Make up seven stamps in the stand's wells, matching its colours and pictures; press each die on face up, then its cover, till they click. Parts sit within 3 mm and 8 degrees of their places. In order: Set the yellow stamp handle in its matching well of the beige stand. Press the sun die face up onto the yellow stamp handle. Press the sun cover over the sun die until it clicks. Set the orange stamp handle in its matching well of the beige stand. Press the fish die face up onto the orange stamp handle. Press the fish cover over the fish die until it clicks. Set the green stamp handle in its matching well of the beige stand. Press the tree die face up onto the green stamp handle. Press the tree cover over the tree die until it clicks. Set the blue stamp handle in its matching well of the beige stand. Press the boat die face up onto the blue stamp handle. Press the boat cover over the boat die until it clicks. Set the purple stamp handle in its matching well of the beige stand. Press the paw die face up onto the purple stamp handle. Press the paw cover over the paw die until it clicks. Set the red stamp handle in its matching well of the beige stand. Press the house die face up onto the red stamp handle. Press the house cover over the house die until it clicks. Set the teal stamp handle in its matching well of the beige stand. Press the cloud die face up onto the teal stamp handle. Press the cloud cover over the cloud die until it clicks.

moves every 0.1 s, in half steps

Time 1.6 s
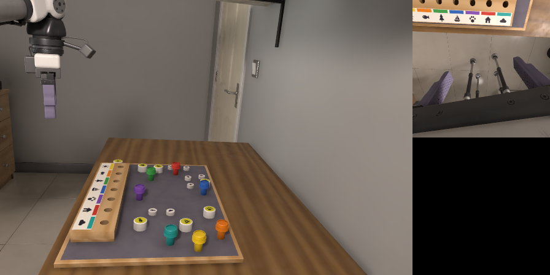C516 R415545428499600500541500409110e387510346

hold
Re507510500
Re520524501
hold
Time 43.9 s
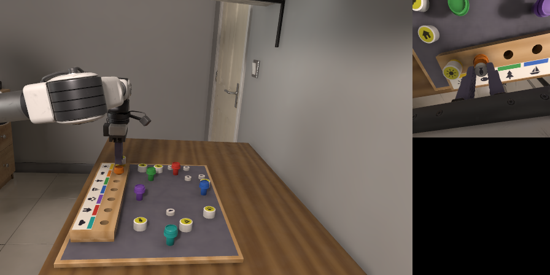C516 R439597484500600499517499401021e445530395

R500522500
R500514500
R502516499
R502520499
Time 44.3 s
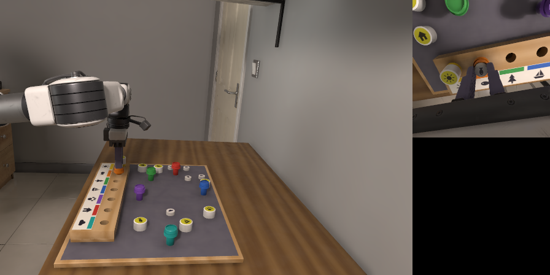C516 R439600485500600500517500401021e445531396

R502524499
hold
R500522500
R500516500
R500508500
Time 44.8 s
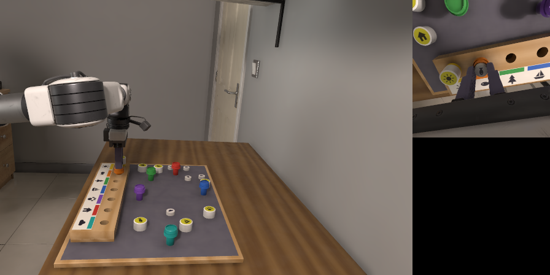C516 R439600485501600500517500401021e445531396

R500500500
R500494500
R500492500
hold
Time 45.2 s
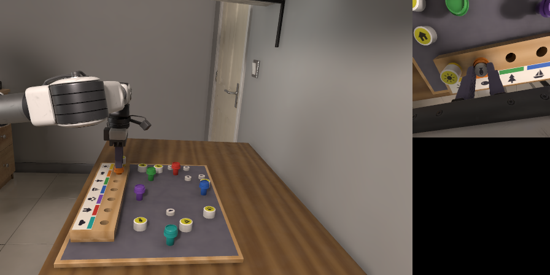C516 R439599485500600500517500401021e445531396

hold
hold
R500504500
R500506500500500500514
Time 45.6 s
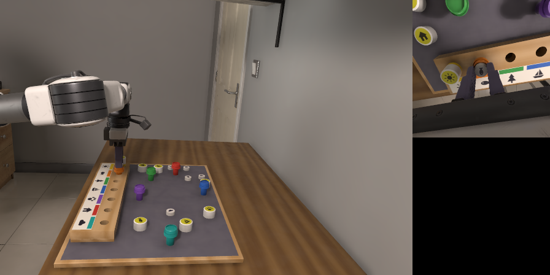C516 R439599485500600500517500401021e445531396

R500506500
hold
hold
hold
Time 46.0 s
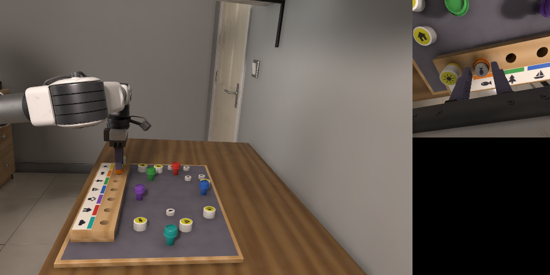C516 R439600485500600500517500401035e445531396

hold
R500498497500500500510
R504488492
R509478481
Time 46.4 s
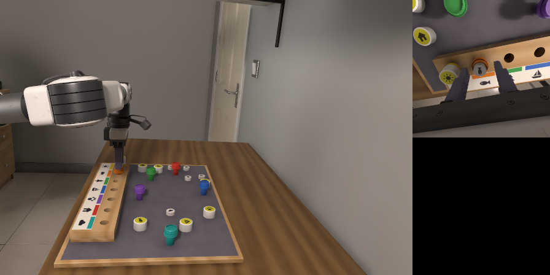C516 R440598484500600500517500401045e445531395

R523480452
R537490425
R548498405
R549502399
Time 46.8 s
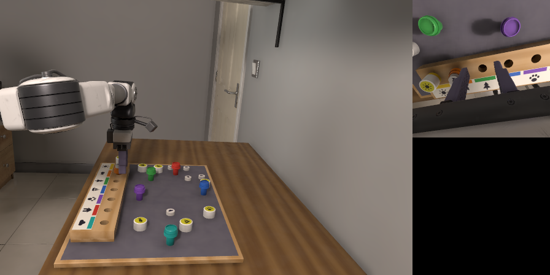C516 R447596468500600500517500401045e439530381

R551506398
R551506398
R551508398
R551506398
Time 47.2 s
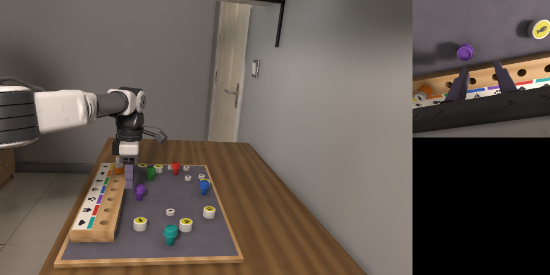C516 R457598447500600500517500401045e428532364

R551506398
R549506399
R544506410
R539506424
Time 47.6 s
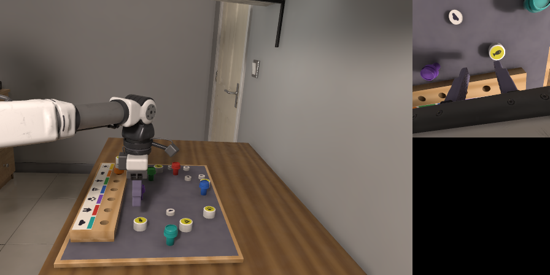C516 R466599427500600501517501401045e418535353

R527504444
R516502464
R508500484
hold
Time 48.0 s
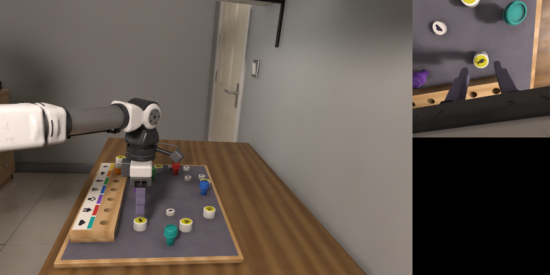C516 R469599421500600500517500401045e414536350

hold
hold
R500512500
R498526501
R498544501
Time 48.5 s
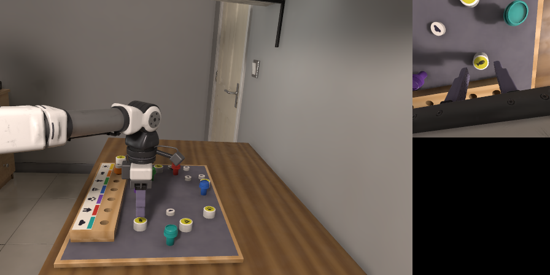C516 R469601421500600500517500401045e414537350

R498552501e503532498
R500546500
R500530500
R500514500
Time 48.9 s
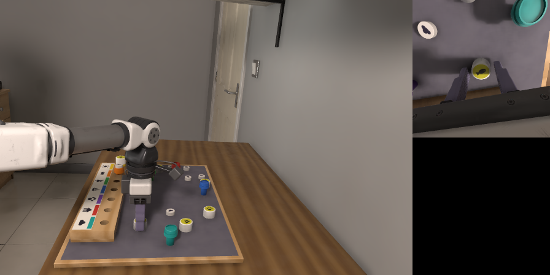C516 R469610421500600500517500401045e415542350

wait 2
R500500500500500500460
R500500500500500500460
R500500500500500500460
hold
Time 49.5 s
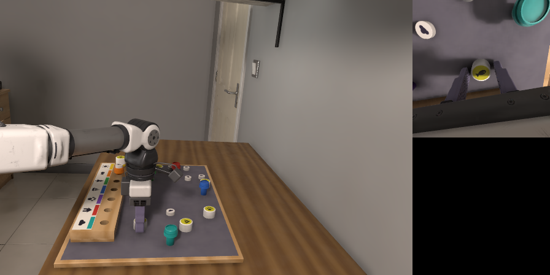C516 R469611421500600500517500401045e415542350

hold
R500498500500500500467
R500496500
R500486500
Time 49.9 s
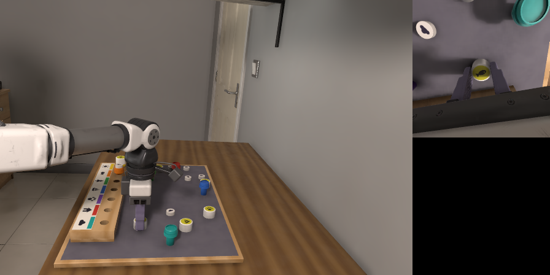C516 R469610421500600500517500401032e415542350

R498470504
R491444519
R483428534
R470432558
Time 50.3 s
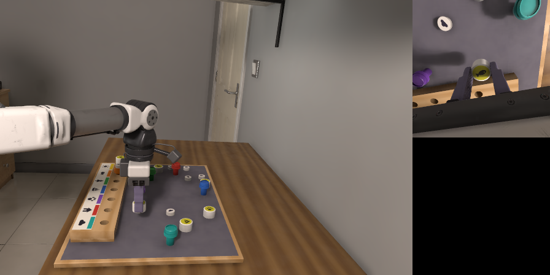C516 R467599426500600500517500401032e416537351

R462448578
R454468591
R453482597
R452494598
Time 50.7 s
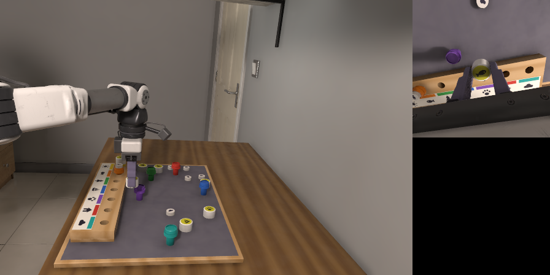C516 R459593442500600500517500401032e424531360

R452498598
R452500598
R452500598
R452500598
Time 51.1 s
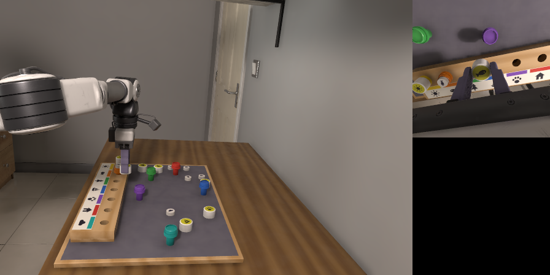C516 R448593465500600499517499401032e434529374

R453500597
R458500586
R464500574
R474500553
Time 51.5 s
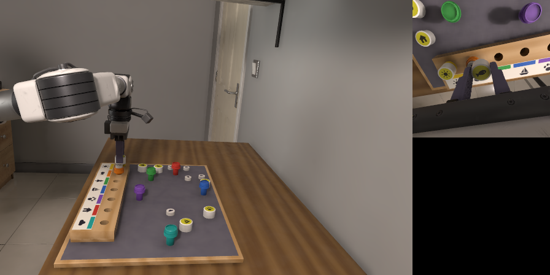C516 R441593480500600499517499401032e442527391

R484500533
R493500515
hold
hold
hold
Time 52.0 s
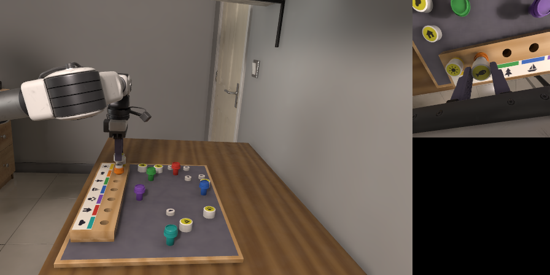C516 R439593484500600500517500401032e444527395

R500514500
R500526500
R500528500
R500520500
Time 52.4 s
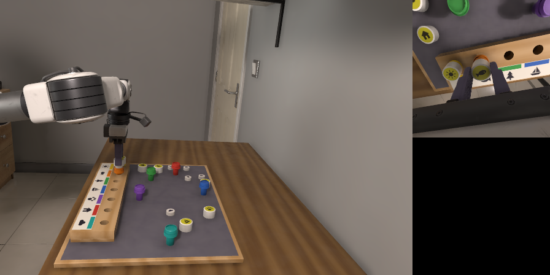C516 R439597484500600500517500401032e444529395

R500514500
R500512500
R500516500
R500520500
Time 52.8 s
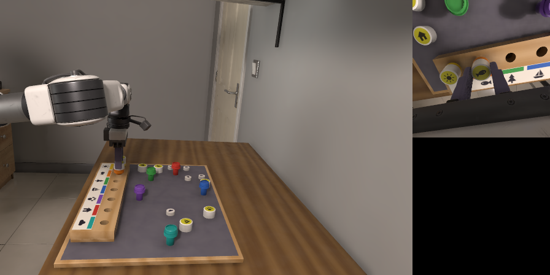C516 R439600485500600500517500401032e445530396

R500522500
R499524498
R500526500
R500522500
